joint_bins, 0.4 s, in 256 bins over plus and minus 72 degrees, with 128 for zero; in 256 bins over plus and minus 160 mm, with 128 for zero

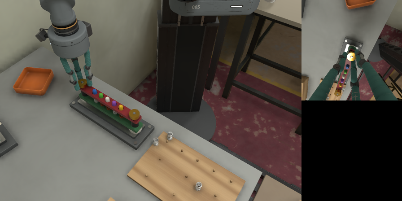R joints 25 42 41 112 -8 33 170, 336 -391 109, 0 1 -100, -92 -40 0, 31. Torso joints 841. Base. Camera 940 -192 737, -64 2 -77, 3 100 0

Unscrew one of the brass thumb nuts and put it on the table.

128 128 128 128 128 128 128 41 128 128 128 128
